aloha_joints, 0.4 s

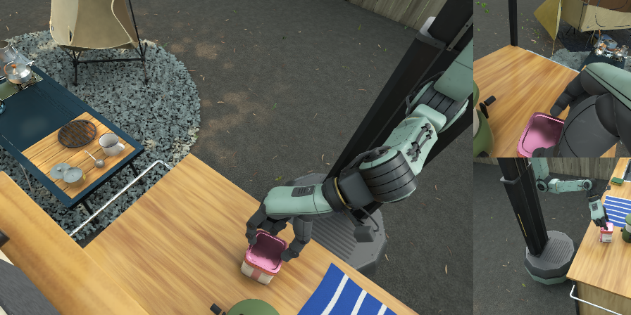R joints 6 -3 111 -29 -75 80, 570 -134 943, 43 9 -90, 21 -98 0, 34, tips 19 19 149, 19 92 150, 8 53 89, -13 49 79. Torso joints 763. Camera 793 -107 1523, -50 -30 -82, -60 79 8
[0.107, -0.053, 1.943, -0.505, -1.302, 1.394, 0.30, 0.019, 0.019, 0.149, 0.019, 0.092, 0.150, 0.008, 0.053, 0.089, -0.013, 0.049, 0.079, 0.763]

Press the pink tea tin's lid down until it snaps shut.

[0.107, -0.054, 1.938, -0.506, -1.297, 1.397, 0.26, 0.020, 0.021, 0.148, 0.020, 0.091, 0.149, 0.008, 0.053, 0.090, -0.014, 0.049, 0.080, 0.763]
